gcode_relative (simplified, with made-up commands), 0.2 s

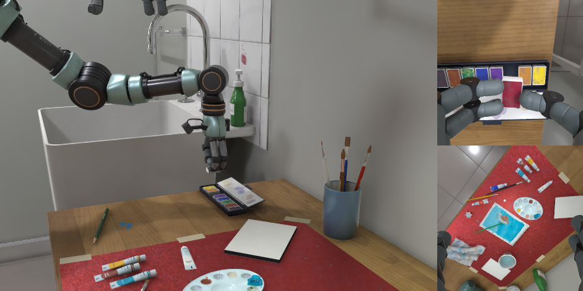R 624 14 481, 0 0 -100, 0 100 0, 126, tips 0 -75 146, 12 74 147, -12 74 147. L 535 513 80, -1 -1 -100, -67 74 0, 15, tips 0 18 129, 12 -14 131, -12 -14 131. Camera 997 -563 462, -37 89 -26, 92 38 0

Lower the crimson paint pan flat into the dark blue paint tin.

T1 G91 G1 X0.4 Y0.1 Z0.1
T2 G91 G1 X4.9 Y4.9 Z1.9 A0.0 B0.0 C3.4 S0.0
